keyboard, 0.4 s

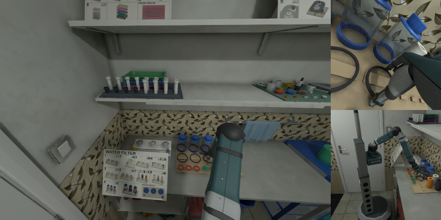R 366 822 599, 0 100 0, 43 0 90, 58, tips 15 -4 125, 15 94 127, 7 43 70. Base. Camera 847, 0 50 86, 100 0 0

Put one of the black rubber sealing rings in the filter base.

> a6 r23 x1
